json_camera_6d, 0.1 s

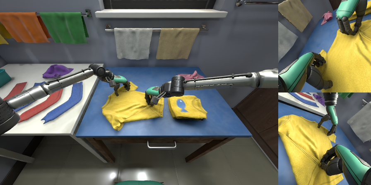R 66 62 567, -1 70 71, -64 -55 54, 0, tips 16 43 122, 21 57 125, 4 56 124, -13 54 122, -27 55 109. L -106 -6 637, -1 70 72, -77 46 -45, 62, tips 15 -8 125, 21 -86 125, 4 -85 125, -13 -85 122, -27 -87 109. Base. Head 0 33. Camera 1217, 0 -70 -71
{"right": {"position": [0.066, 0.062, 0.567], "rotation": [-0.769, 0.450, -0.455, -0.640, -0.551, 0.535], "gripper": 0.000, "thumb": [0.016, 0.043, 0.122], "index": [0.021, 0.057, 0.125], "middle": [0.004, 0.056, 0.124], "ring": [-0.013, 0.054, 0.122], "little": [-0.027, 0.055, 0.109]}, "left": {"position": [-0.106, -0.006, 0.637], "rotation": [0.641, 0.552, -0.534, -0.768, 0.456, -0.450], "gripper": 0.062, "thumb": [0.015, -0.008, 0.125], "index": [0.021, -0.086, 0.125], "middle": [0.004, -0.085, 0.125], "ring": [-0.013, -0.085, 0.122], "little": [-0.027, -0.087, 0.109]}, "base": [0.000, 0.000, 0.000], "head": [-0.001, 0.577]}

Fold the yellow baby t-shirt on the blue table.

{"right": {"position": [0.072, 0.070, 0.561], "rotation": [-0.796, 0.430, -0.426, -0.606, -0.567, 0.558], "gripper": 0.000, "thumb": [0.016, 0.041, 0.123], "index": [0.021, 0.056, 0.125], "middle": [0.004, 0.056, 0.124], "ring": [-0.013, 0.053, 0.122], "little": [-0.027, 0.055, 0.109]}, "left": {"position": [-0.106, -0.001, 0.641], "rotation": [0.640, 0.550, -0.537, -0.768, 0.447, -0.457], "gripper": 0.044, "thumb": [0.016, -0.023, 0.123], "index": [0.021, -0.078, 0.125], "middle": [0.004, -0.080, 0.124], "ring": [-0.013, -0.080, 0.122], "little": [-0.028, -0.082, 0.109]}, "base": [0.000, 0.000, 0.000], "head": [-0.002, 0.577]}
